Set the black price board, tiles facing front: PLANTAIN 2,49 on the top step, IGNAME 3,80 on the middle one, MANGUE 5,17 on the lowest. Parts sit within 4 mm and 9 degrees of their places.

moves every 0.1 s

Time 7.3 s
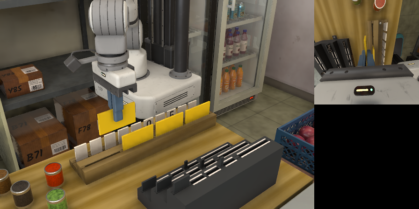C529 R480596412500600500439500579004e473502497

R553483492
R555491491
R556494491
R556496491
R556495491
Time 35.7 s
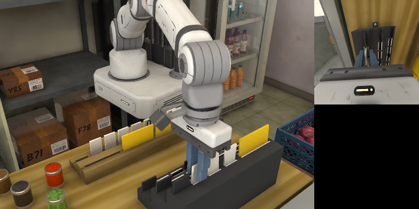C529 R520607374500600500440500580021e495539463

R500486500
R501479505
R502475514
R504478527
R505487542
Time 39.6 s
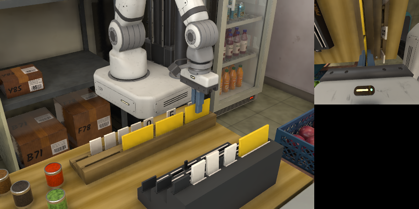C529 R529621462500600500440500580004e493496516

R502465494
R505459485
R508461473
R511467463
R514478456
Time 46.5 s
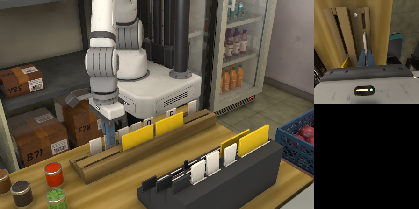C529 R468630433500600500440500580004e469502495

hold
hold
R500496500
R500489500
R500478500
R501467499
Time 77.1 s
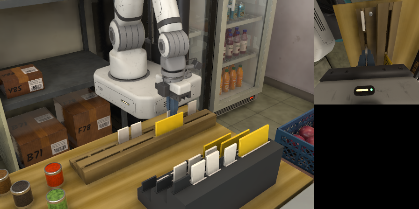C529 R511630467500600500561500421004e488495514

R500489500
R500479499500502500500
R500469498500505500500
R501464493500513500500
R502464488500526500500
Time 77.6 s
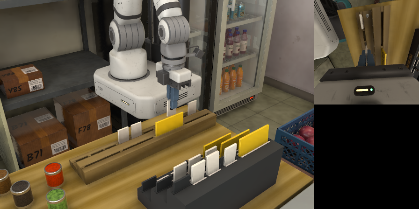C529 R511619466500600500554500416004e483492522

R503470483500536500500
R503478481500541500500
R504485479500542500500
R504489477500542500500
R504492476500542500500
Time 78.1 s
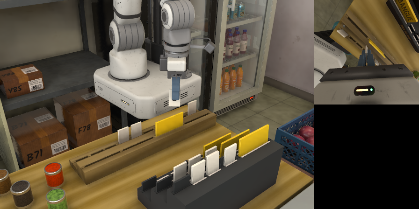C529 R513608456500600500488500401004e483492522

R504494475500542500500
R504496475500542500500
R504498475500542500500
R504499475499542500500
R505500475499542499500
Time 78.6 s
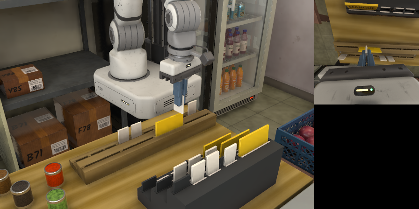C529 R515606444500600501429500429004e485495513

R505501475499542499500
R504501475500542500500
R504500474500542500500
R504501474500542500500
R504501475500542500500
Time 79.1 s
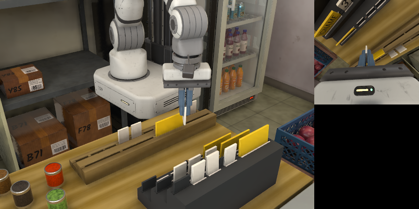C529 R518606430500600500400500503004e488500504

R505502475499542500500
R505502474499542500500
R505504472499541499500
R505508470500537499500
R505513469500530500500
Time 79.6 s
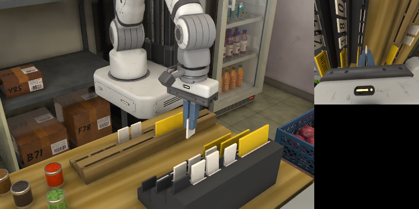C529 R520607418500600500423500563004e491506493

R504517474500519500500
R502518485499509500500
R501513495
R501506500
hold
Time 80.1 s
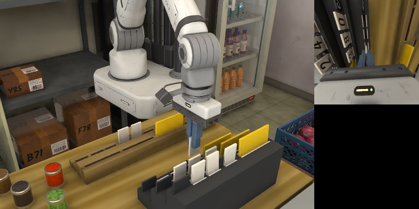C529 R522615409500600500440500580004e494512486

hold
hold
hold
R499508500
R499515500
R500519500
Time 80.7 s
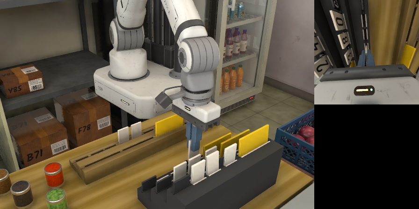C529 R522618409500600500440500580004e494513485

R501517500
R500516501
R500514501
R500510500
R500507500
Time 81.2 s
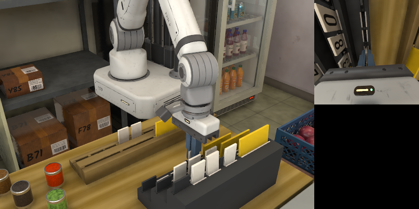C529 R522625409500600500440500580004e495516482

R500504500
hold
hold
R500501500501500500513
hold
R500501500500500500500
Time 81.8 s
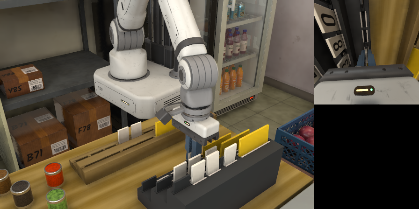C529 R522627409500600500440500580012e495517481

hold
hold
hold
R500495500500500500507
R500487500
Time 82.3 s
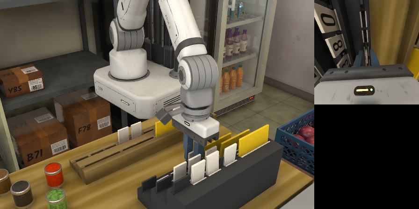C529 R522626409500600500439500580024e495516482

R496478504
R490471510
R479472521
R469480532
R461489540
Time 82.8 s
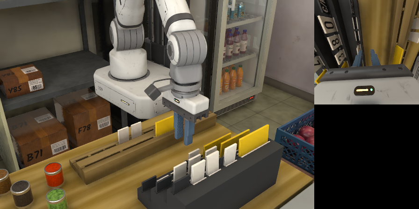C529 R514615417500600500439501580024e489507492

R458495543
R458499543
R458503543
R460508541
R464516537
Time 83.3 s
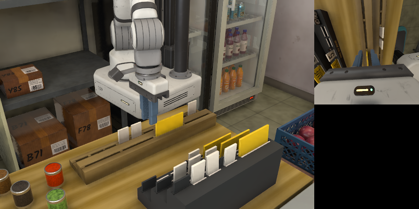C529 R495614436501600499439501580024e479496508

R472525528
R483531517
R492531508
R498525503
R500515501
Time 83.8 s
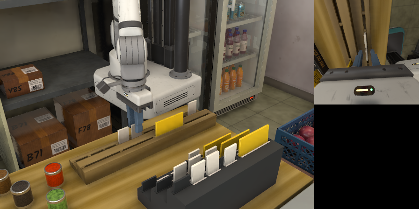C529 R485627446500600500440500580024e477498504

R500506500
hold
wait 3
R500500500500500500476
hold
hold
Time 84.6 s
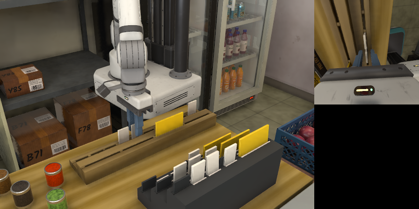C529 R484630446500600500440500580023e477498503

hold
hold
hold
hold
hold
R500495500
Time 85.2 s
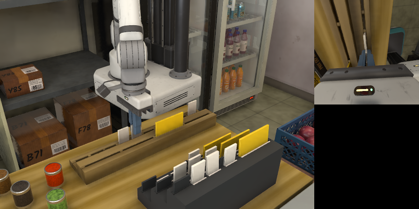C529 R484630446500600500440500580004e477498503

R500488500
R501478499
R502468498
R506460491
R511457481
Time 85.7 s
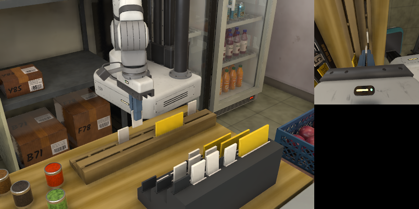C529 R486615444500600500439500580004e476495511

R519463468
R525474458
R529487452
R530496449
R531501449
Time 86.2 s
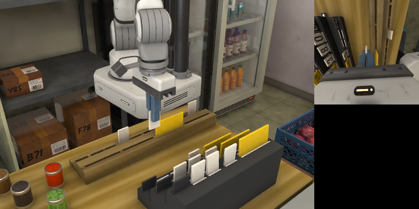C529 R500606422500600500440500580004e481499502

R531505449
R529509453
R524515460
R517518472
R509519485
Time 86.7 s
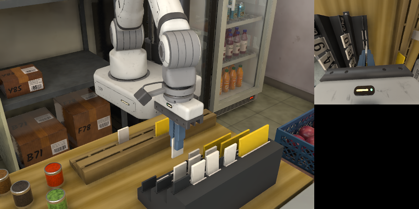C529 R512612402500600501439500580004e489513484

R503514495
hold
hold
hold
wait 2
R500507500
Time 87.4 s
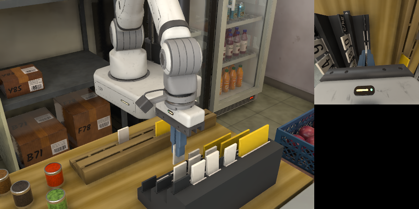C529 R512615402500600500439500580004e490515482

R500515500
R500520500
R499518500
R499515501
R500512500
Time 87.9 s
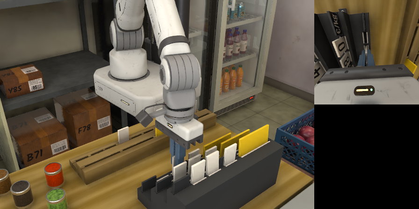C529 R512624402500600500439500580004e490517479

R500510500
R500508500
hold
hold
hold
R500500500500500500513
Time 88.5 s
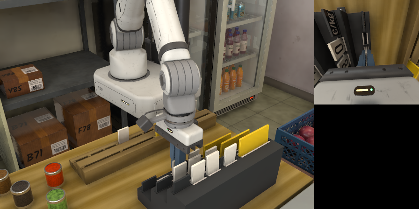C529 R512626402500600500439500580004e491519478

hold
hold
hold
hold
hold
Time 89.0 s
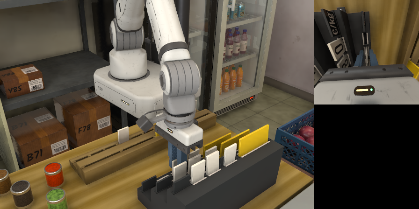C529 R512626402500600500439500580017e491519478

R500496500500500500507
R500489500
R501480504
R502473511
R505473523
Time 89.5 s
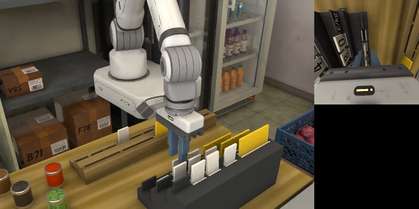C529 R513620404500600500440500580024e490515481

R508479536
R510487547
R511493552
R511497554
R511500554
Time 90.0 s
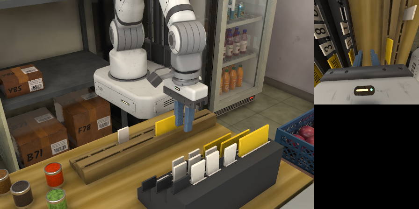C529 R517613429500600499439500580024e490503498

R511500554
R512499554
R512499554
R511500554
R511502554
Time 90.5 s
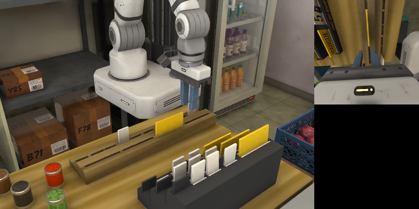C529 R523613457500600499439501580024e488494516

R511504553
R511511549
R509520543
R506526531
R503529518
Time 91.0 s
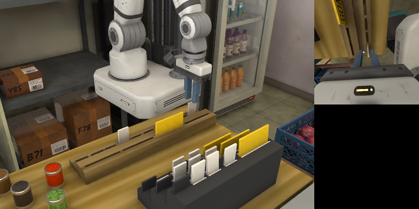C529 R527621477500600499439500580024e489492525

R502527507
R501522502
R500513500
R500505500
R500501500
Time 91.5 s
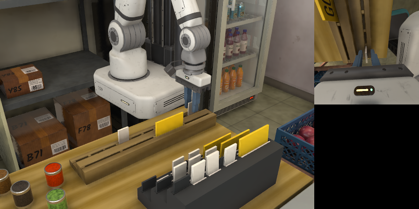C529 R527630479500600500440500580024e494495519

R500500500
hold
hold
R500500500500500500476
hold
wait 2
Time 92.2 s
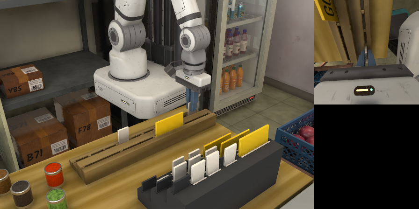C529 R527630479500600500440500580008e494495519

hold
hold
R500496500
R500489500
R500478499
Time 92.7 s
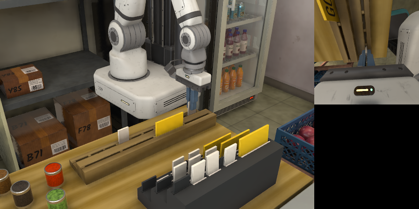C529 R527628479500600500440500580004e493494521

R499468497
R497461491
R494458480
R490462467
R487472455
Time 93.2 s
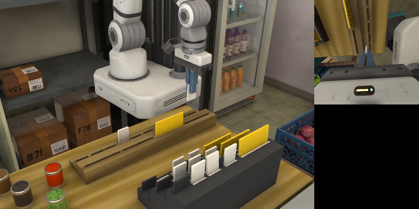C529 R525612473500600500439500580004e484491529

R484484448
R484494444
R483499443
R483501443
R483501444
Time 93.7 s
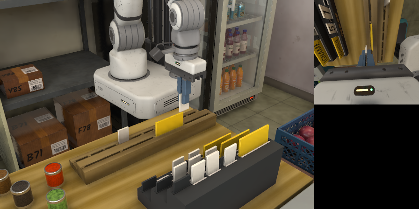C529 R518606447500600501440500580004e486495513

R484502444
R484502444
R483502443
R483502444
R484504444
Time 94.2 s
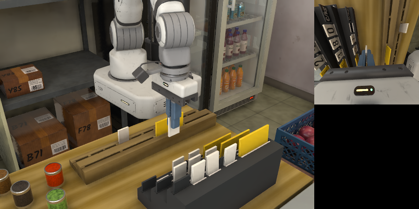C529 R509606415500600501439500580004e486505494

R486508449
R487514457
R491517470
R496518485
R499513495
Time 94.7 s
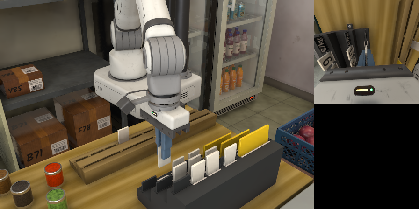C529 R504612396500600500439500580004e486517478

R500507500
hold
hold
hold
hold
R500507500
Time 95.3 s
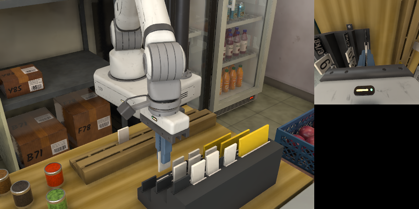C529 R504615396500600500439500580004e486517478

R500515500
R500519500
R500518500
R500515501
R500513500
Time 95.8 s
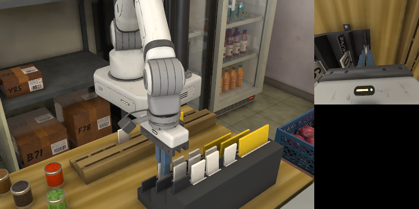C529 R504624396500600500439500580004e487520475

R500510500
R500508500
hold
R500501501
hold
hold
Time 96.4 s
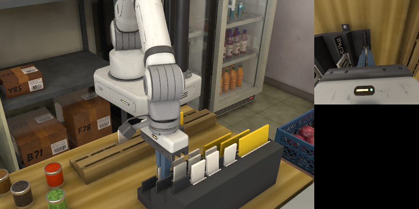C529 R504626396500600500439500580004e487521474

R500501500500500500513
hold
hold
hold
R500498500500500500523
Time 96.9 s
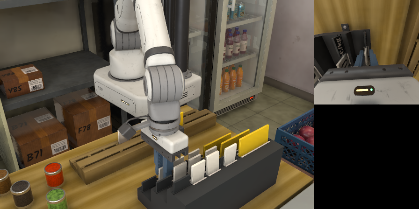C529 R504627396500600500439500580021e487521474

R500491500
R500482500
R499470502
R497461505
R491454512
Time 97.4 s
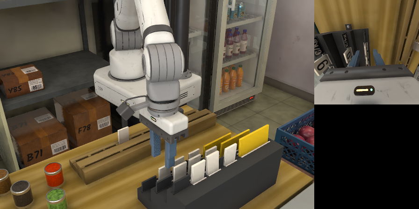C529 R504616396500600500439500580040e486517478

R485454520
R480461526
R480470527
R484480522
R489487515
